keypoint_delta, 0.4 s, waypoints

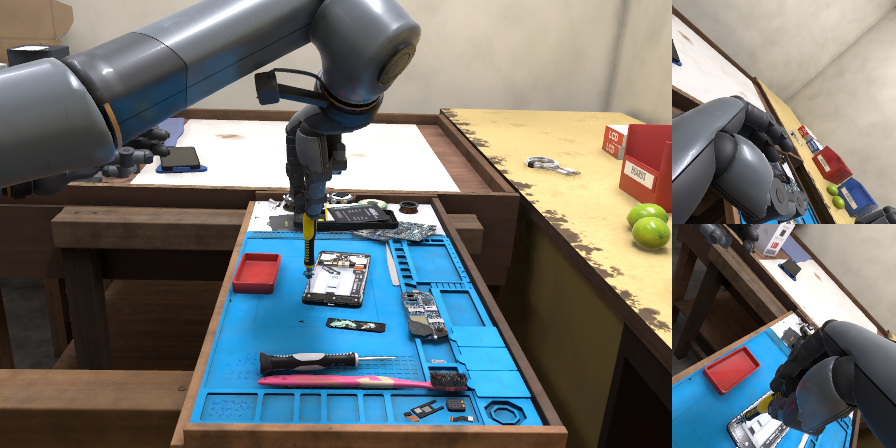R -23 227 662, -2 100 7, -31 -7 95, 3, tips 16 35 123, 24 56 125, 6 54 124, -14 43 56. L -222 194 744, 100 2 -5, -6 4 -100, 43, tips 17 -17 124, 26 -76 125, 6 -76 125, -13 -40 67. Camera 353, 1 36 93, 100 -3 0

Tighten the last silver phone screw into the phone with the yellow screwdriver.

R492504500497500505527500495t502511497i500492497m500496498r500500500 L501500499500499500499499500t500500500i500500500m500500500r500500500
